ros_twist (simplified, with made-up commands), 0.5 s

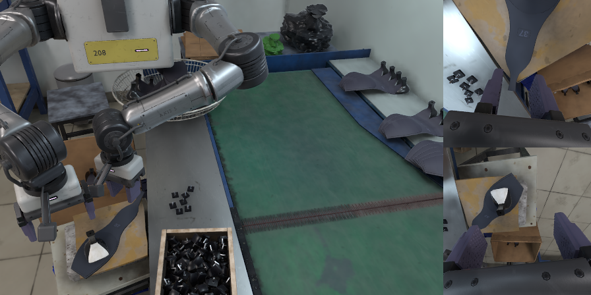R 659 -103 161, -8 -3 -100, 35 -94 0, 94. L 514 -4 78, 0 0 -100, -56 -83 0, 38. Camera 1155 110 677, -78 14 -61, 17 98 1

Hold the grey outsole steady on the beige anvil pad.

right_twist: {linear: {x: 0.006, y: -0.003, z: 0.006}, angular: {x: 0.00, y: 0.00, z: 0.00}}
right_gripper: {position: 0.094}
left_twist: {linear: {x: -0.039, y: 0.027, z: 0.103}, angular: {x: 0.00, y: 0.01, z: 0.00}}
left_gripper: {position: 0.094}
